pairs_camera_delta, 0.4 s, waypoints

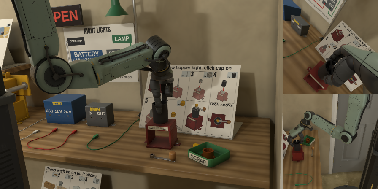R 69 45 1153, 7 97 25, 18 -26 95, 51, tips 18 20 149, 31 90 150, 8 90 150, -13 51 68. Camera 494, -8 -96 -25

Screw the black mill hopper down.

position x=-1 y=+0 z=+1 rotation rx=+2.1 ry=+26.9 rz=+6.7 grip=-15 thumb thumb_x=+5 thumb_y=+33 thumb_z=-8 index index_x=-2 index_y=-16 index_z=-3 middle middle_x=+0 middle_y=-15 middle_z=-4 ring ring_x=+0 ring_y=+2 ring_z=+0
